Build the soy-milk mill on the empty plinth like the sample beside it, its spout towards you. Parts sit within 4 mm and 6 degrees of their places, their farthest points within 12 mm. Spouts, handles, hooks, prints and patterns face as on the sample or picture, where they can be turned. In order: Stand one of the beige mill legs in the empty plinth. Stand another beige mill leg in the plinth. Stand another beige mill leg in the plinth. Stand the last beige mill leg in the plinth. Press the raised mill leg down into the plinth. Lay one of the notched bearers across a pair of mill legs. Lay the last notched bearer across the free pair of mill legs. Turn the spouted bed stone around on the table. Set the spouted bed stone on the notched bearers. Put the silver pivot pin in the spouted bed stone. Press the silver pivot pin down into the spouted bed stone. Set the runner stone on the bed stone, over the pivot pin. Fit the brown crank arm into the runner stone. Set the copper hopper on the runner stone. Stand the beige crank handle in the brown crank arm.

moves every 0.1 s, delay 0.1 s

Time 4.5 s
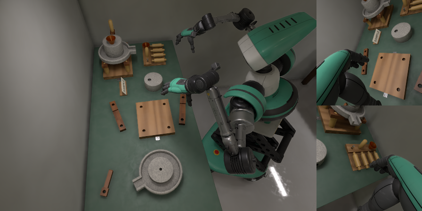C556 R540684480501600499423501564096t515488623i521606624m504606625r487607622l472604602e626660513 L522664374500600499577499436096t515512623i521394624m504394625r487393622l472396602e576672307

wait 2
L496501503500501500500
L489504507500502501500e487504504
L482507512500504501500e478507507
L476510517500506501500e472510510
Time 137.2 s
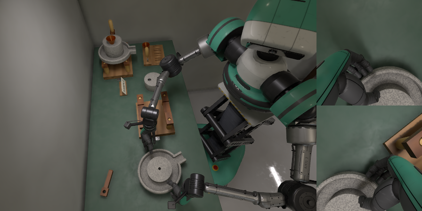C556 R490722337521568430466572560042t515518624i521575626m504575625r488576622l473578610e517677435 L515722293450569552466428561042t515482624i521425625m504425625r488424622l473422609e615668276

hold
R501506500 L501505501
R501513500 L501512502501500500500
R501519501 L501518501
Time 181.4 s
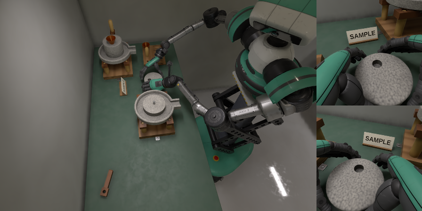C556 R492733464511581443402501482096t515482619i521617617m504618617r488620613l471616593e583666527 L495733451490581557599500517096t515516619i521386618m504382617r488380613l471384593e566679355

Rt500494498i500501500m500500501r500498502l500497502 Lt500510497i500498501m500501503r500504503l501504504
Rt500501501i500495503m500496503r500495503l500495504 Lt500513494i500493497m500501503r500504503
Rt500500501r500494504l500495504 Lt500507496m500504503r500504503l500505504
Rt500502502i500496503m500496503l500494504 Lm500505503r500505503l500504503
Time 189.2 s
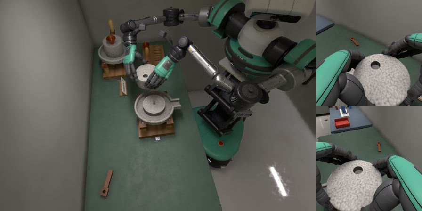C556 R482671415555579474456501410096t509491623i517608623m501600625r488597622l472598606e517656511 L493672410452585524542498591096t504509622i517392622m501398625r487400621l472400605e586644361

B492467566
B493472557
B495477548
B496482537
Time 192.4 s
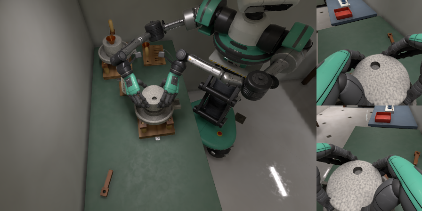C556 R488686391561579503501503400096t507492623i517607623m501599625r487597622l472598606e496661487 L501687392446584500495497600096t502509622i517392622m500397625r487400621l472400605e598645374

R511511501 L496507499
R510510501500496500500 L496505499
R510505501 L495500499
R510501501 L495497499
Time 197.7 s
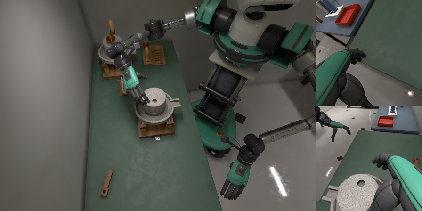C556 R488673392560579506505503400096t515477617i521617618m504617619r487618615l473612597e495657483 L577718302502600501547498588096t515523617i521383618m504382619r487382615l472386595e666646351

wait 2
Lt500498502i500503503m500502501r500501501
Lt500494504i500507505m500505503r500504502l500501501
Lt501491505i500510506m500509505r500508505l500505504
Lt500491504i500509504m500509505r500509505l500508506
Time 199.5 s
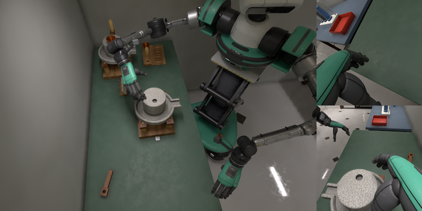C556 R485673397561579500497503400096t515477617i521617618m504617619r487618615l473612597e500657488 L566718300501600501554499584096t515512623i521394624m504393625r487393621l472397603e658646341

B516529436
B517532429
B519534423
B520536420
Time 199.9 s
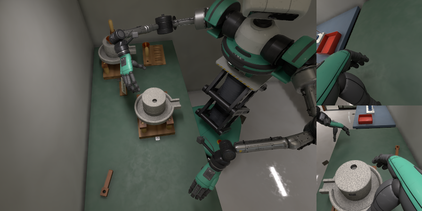C556 R480673409560579490479503402096t515477617i521617618m504617619r487618615l473612597e511657496 L542718299502600500568499573096t515512623i521394624m504393625r487393621l472397603e641646323

B521537417
B522538415
B522538414
B522538414
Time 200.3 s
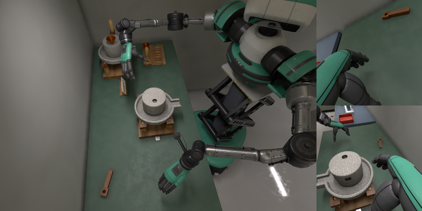C556 R477673428555579474454503411096t515477617i521617618m504617619r487618615l473612597e532657505 L508718306502600500585499552096t515512623i521394624m504393625r487393621l472397603e605646301

B521537415
B520536418
B519535423
B518533428
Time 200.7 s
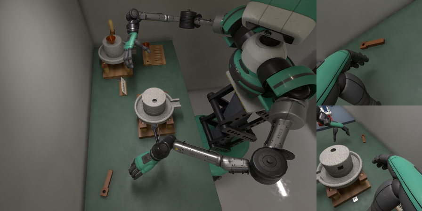C556 R478673444548579463436503423096t515477617i521617618m504617619r487618615l473612597e545657507 L482718318502600500594499533096t515512623i521394624m504393625r487393621l472397603e580646294

B516530433
B515527440
B513524448
B510520456
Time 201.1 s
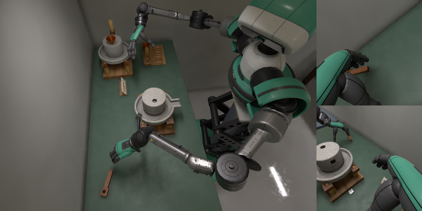C556 R482673457540579455422503437096t515477617i521617618m504617619r487618615l473612597e560657507 L462718333502600499599499514096t515512623i521394624m504393625r487393621l472397603e553646290

B508516464
B506512474
B504507484
hold
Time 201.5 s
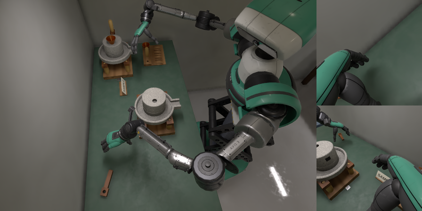C556 R485673465535579450416503446096t515477617i521617618m504617619r487618615l473612597e568657505 L452718343501600499600499504096t515512623i521394624m504393625r487393621l472397603e538646291

hold
hold
hold
hold
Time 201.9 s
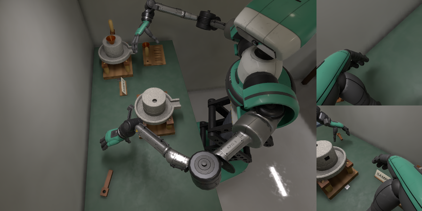C556 R486673466535579450415503447096t515477617i521617618m504617619r487618615l473612597e569657505 L451718345501600499600499502096t515512623i521394624m504393625r487393621l472397603e537646291

hold
hold
hold
hold
L500500499t500497501i500502501m500501500r500501500l500501501
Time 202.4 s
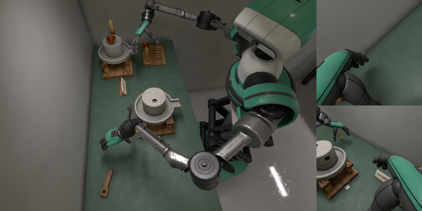C556 R486673466535579450416503447096t515477617i521617618m504617619r487618615l473612597e569657505 L451718345501600499600499503096t515512623i521394624m504393625r487393621l472397603e537646291

L499500493499501500500t500489501i500511501m500506500r500507500l500505503
L497501485498502500500t500484501i500516501m500512500r500512500l500510505
L494502473496503500500t500487500i500513500m500512500r500512500l500508504
L491503463495504500500t500489500i500510500m500512500r500512500l500509503
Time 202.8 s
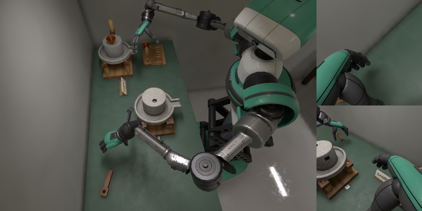C556 R486673466535579450416503447096t515477617i521617618m504617619r487618615l473612597e569657505 L450718341501600497600499501079t515499624i521408625m504402625r487403621l472404607e537646290

L489504455494505501500t500488500i500512500m500512500r500513500l500511502
L488506450493505501500t500493500m500512500r500512500l500507501
L488507449492505501500t500495500i500505500m500511500r500505500l500506500e505498494
L488507450492505501500t500497500i500502500m500505500r500505500l500504500e504498496
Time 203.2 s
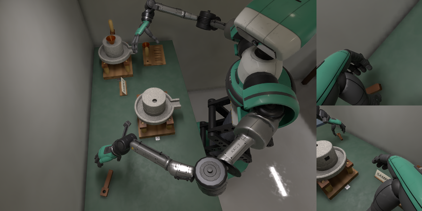C556 R486673466535579450416503447096t515477617i521617618m504617619r487618615l473612597e569657505 L445720321500599488600499494054t515488624i521420625m504417625r487418621l473415609e540646287

L488507452493506501500t500497500i500503500m501500500e504500497
L489509454494505501500t501482498i500511499m500503499e502503499
L490513457494505502500t500498500i500501500m500501500e500505501
L491514463494504502500t500502500i500497500m500502500
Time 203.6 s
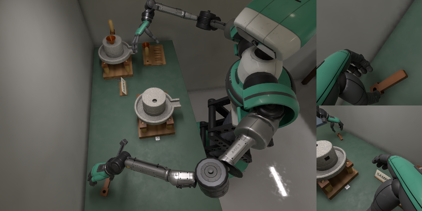C556 R486673466535579450415503447096t515477617i521617618m504617619r487618615l473612597e569657505 L440724302497598479599500486039t516478624i521427625m504421625r487421621l473419609e541646286

L494514474496503501500
L497512486498502501500
L499508494t500502500
hold
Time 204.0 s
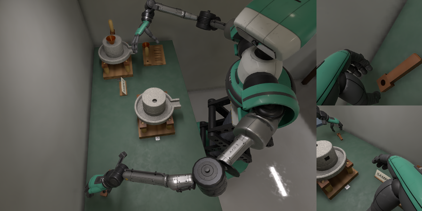C556 R485673466535579450416503447096t515477617i521617618m504617619r487618615l473612597e569657505 L438730292495596474598500482047t515484624i521422625m504422625r487421621l473419609e540649288

hold
hold
L501505501500500499500
L502510501
L502516502500500499500
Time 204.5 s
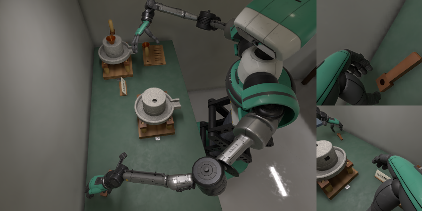C556 R486673466535579450416503447096t515477617i521617618m504617619r487618615l473612597e569657505 L438731292495596474598500482048t515485624i521422625m504422625r487421621l473419609e540650288

L502518501
L501517501
L500514500
L500508501
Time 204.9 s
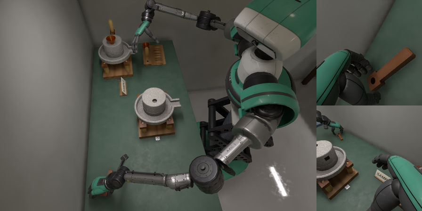C556 R486673466535579450416503447096t515477617i521617618m504617619r487618615l473612597e569657505 L439738292496596474598499482048t515485624i521422625m504422625r487421621l473419609e539653290

hold
hold
L500499499t500497500i500503500m500502500r500503500l500502500
Lt500492500i500508500m500508500r500508500l500508500
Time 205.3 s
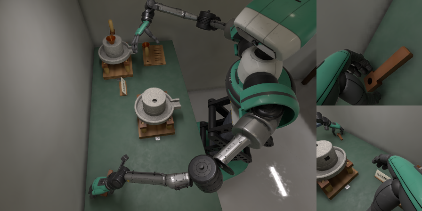C556 R486673466535579450416503447096t515477617i521617618m504617619r487618615l473612597e569657505 L439740292496596474598499482048t515485624i521422625m504422625r487421621l473419609e539654291

Lt500488500i500512500m500512500r500512500l500512500
Lt500489500i500512500m500512500r500512500l500512500
Lt500491500i500505500m500505500r500505500l500505500
Lt500494498i500503499m500501499r500504500l500504500
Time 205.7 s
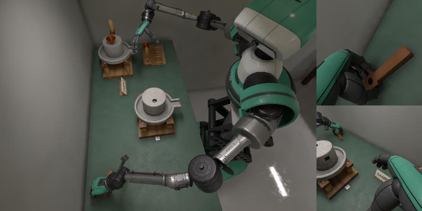C556 R486673466535579450416503447096t515477617i521617618m504617619r487618615l473612597e569657505 L438740292496596474598499482029t515476625i521432626m504433626r487434622l472432609e539654291

Lt502476492i500511496m500505497
Lt504462483i499521492m500511495
Lt505459480i499524491m500513495
Lt505460481i499526491m500515495r500501500l500502500
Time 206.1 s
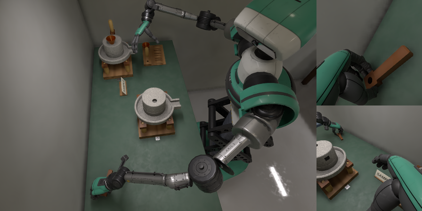C556 R486673466535579450416503447096t515477617i521617618m504617619r487618615l473612597e569657505 L439740292496596474598499482026t515472623i521432625m504431625r487436622l472434609e539654291

Lr500502500
Li499527490m501516494
hold
hold
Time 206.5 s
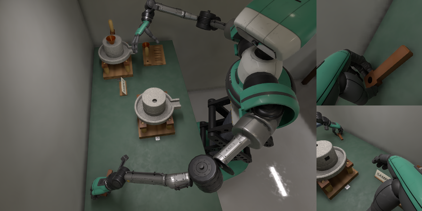C556 R486673466535579450416503447096t515477617i521617618m504617619r487618615l473612597e569657505 L439740292496596474598499482026t515472623i522431626m504431626r487438622l472436609e539654291

Le501504500
Le504510499
L501501500e506515499
L501501500500500499500e506516500
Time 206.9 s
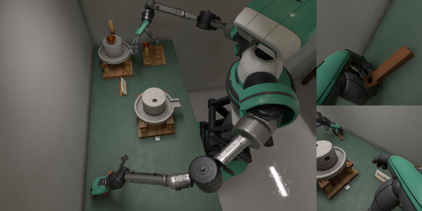C556 R486673466535579450416503447096t515477617i521617618m504617619r487618615l473612597e569657505 L438739292496596474598499482026t515472623i523432626m505431626r487438622l472436609e539656291

Le506516501
Le506517501
L501501501e506516502
L501502501e506516503
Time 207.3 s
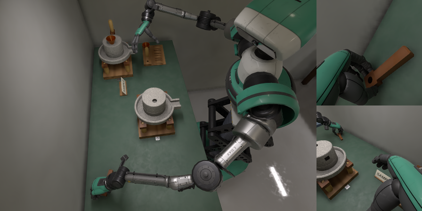C556 R486673466535579450416503447096t515477617i521617618m504617619r487618615l473612597e569657505 L438739292496596474598499482026t515472623i523432626m505431626r487438622l472436609e542662291

Le506517505
L501502500e505518506
Le505517507
Le504517508
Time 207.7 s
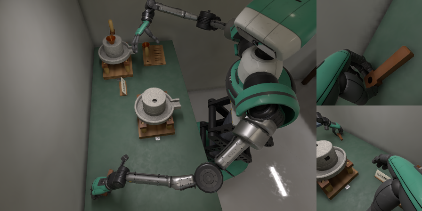C556 R486673466535579450416503447096t515477617i521617618m504617619r487618615l473612597e569657505 L438739292496596474598499482026t515472623i523432626m505431626r487438622l472436609e544669292

L501503501e504518510
L501503501501500499500e503518512
Le503518514
L501503501t506461482e502517515
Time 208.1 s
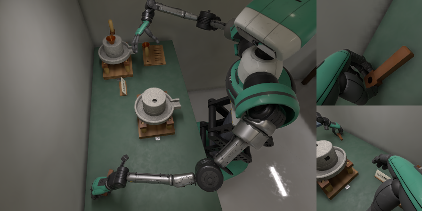C556 R486673466535579450416503447096t515477617i521617618m504617619r487618615l473612597e569657505 L438739292496597474598500482025t515472623i523432626m505431625r487438622l472436609e546676296

Le502517517
L501504502e501516518
Le500515520
Le499511517
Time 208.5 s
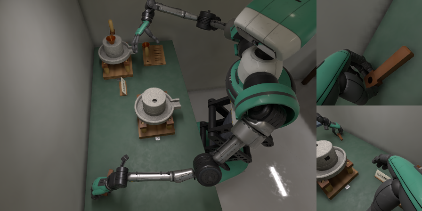C556 R486673466535579450416503447096t515477617i521617618m504617619r487618615l473612597e569657505 L438738292496597474599500483026t515472624i523432626m505431625r487438622l472436609e547683302

hold
hold
L502498502500501499500
L504491503500503499500
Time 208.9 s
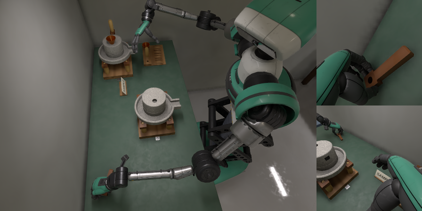C556 R486673466535579450416503447096t515477617i521617618m504617619r487618615l473612597e569657505 L438738292496596474599500483025t516472624i523432626m505431625r487438622l472436609e547685306

L509486506500506500500
L515485511500510501500
L522488514500513500500
L524491515500515500500
